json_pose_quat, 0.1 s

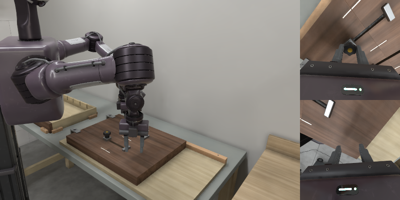R 387 -149 108, 0 0 -100, 91 -41 0, 48. L 436 140 85, 5 -1 -100, -28 -96 0, 33. Base. Camera 147 -933 630, 34 87 -35, 94 -35 3
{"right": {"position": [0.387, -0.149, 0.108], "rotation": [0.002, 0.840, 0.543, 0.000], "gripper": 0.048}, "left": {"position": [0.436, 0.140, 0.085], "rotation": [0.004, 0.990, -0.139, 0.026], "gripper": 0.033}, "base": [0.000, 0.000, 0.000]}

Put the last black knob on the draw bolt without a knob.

{"left": {"position": [0.436, 0.141, 0.082], "rotation": [0.008, 0.956, -0.292, 0.025], "gripper": 0.023}}
